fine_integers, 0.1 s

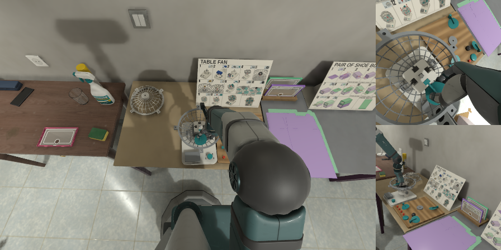R 9 506 161, -60 -10 -80, 79 10 -60, 13, tips 15 31 124, 21 60 124, 4 57 125. Base. Head 90 65. Camera -60 234 884, 0 42 -91, 100 0 0
864,50643,16050,-17448,-19906,6874,1287,1480,3076,12390,2108,5998,12441,367,5728,12475,0,0,0,15696,11343

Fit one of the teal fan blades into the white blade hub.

863,50634,16050,-17448,-19901,6880,3362,1482,2189,12389,2106,7098,12508,367,7075,12474,-6,0,1,15694,11343
